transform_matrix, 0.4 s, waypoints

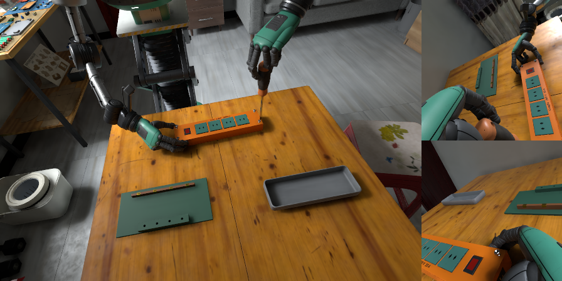R 468 48 705, -20 81 -55, 97 24 0, 68, tips 15 6 125, 23 90 125, 6 88 125, -10 43 56, -22 42 51. L 474 313 903, 4 0 -100, -44 90 -2, 24, tips 14 -27 124, 23 -65 125, 6 -67 126, -10 -43 56, -21 -38 54. Base. Camera 961 143 1237, -64 0 -77, 13 99 -10
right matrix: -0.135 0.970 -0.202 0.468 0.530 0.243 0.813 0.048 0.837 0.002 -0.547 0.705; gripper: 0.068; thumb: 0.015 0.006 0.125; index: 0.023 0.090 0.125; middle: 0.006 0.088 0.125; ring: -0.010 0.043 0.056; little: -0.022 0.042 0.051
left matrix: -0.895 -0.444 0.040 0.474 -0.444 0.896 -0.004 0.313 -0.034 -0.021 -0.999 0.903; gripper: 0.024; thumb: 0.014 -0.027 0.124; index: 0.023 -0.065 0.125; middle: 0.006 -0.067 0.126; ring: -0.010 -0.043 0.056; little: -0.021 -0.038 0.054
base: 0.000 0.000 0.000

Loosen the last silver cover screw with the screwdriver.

right matrix: -0.132 0.970 -0.204 0.468 0.529 0.243 0.813 0.048 0.838 -0.001 -0.546 0.705; gripper: 0.053; thumb: 0.018 0.036 0.121; index: 0.023 0.074 0.125; middle: 0.005 0.072 0.123; ring: -0.010 0.042 0.056; little: -0.021 0.041 0.051
left matrix: -0.900 0.437 0.012 0.476 0.436 0.899 -0.047 0.317 -0.032 -0.037 -0.999 0.904; gripper: 0.009; thumb: 0.017 -0.054 0.115; index: 0.022 -0.054 0.121; middle: 0.006 -0.052 0.120; ring: -0.011 -0.043 0.055; little: -0.020 -0.038 0.054
